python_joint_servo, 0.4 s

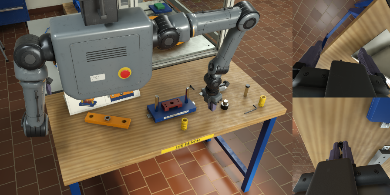R joints 9 99 -87 113 -8 -24 -19, 117 -568 59, 7 -18 -98, 93 36 1, 12. L joints -6 10 -3 115 29 -110 16, 379 300 132, 0 0 -100, 63 -77 0, 94. Torso joints 601. Base. Camera -938 119 1144, 73 -22 -64, -29 -96 0
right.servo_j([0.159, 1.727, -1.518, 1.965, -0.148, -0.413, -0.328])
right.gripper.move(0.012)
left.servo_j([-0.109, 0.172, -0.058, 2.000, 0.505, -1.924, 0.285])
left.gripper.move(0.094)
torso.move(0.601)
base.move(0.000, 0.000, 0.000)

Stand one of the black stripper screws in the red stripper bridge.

right.servo_j([0.210, 1.780, -1.459, 1.966, -0.322, -0.144, -0.066])
right.gripper.move(0.000)
